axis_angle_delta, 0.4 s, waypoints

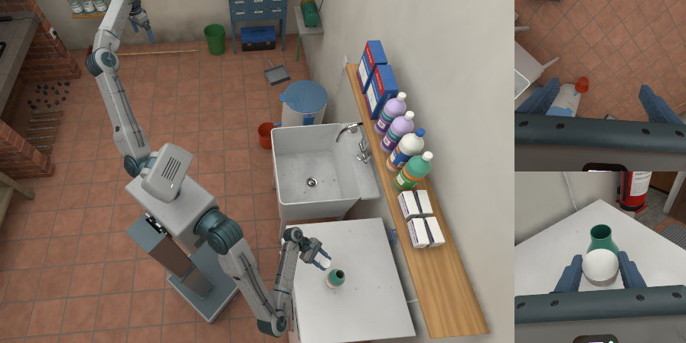R 334 -575 224, 11 -86 -50, -99 -13 0, 48. L 527 709 705, 0 0 -100, 0 100 0, 110. Camera -91 -559 1667, 36 33 -87, 65 -76 -2

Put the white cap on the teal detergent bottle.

right position: 0.1 -3.2 0.7; rotation: 0.19 -0.05 0.98 0.5; gripper: 3.8
left position: 0.1 0.1 0.0
